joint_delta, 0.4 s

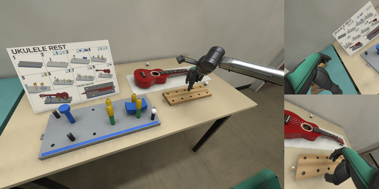R joints 90 86 -87 113 -126 71 -111, 495 -435 111, -1 0 -100, 82 -57 -1, 47, tips 15 16 124, 24 78 125, 7 78 125, -10 40 66, -21 39 60. L joints 4 90 35 109 89 -85 19, 448 419 325, 0 -1 -100, -100 0 0, 96, tips 15 12 123, 21 -106 124, 4 -106 125, -13 -107 122, -28 -104 102. Torso joints 239. Base. Head -20 36. Camera 139 -30 473, 68 -28 -68, -34 -94 4

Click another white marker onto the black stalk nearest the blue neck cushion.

R501504500505500501501499t500500500i500500500m500500500r500500500l500500499 L503494503504497493500500 B561518498
